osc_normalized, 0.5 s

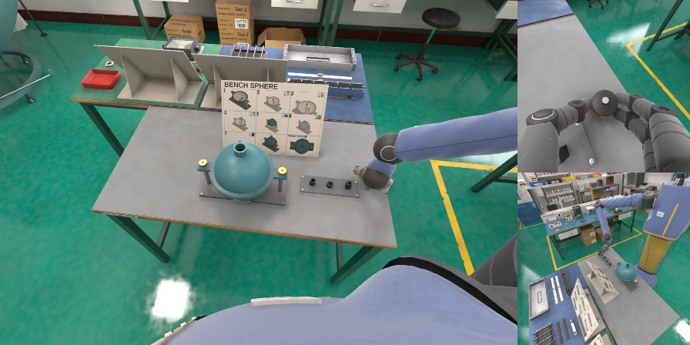R 548 -582 42, 39 -48 -79, -78 -63 0, 33, tips 0 -28 176, 15 28 178, -15 26 178. Head -13 55. Camera 125 -26 870, 55 -13 -82, -23 -97 0

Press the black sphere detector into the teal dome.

[0.078, 0.066, 0.581, 0.020, 0.010, 0.121, 0.76, 0.000, 0.000, 0.000, 0.000, -0.007, 0.002, 0.000, 0.000, 0.000, 0.000, 0.000]
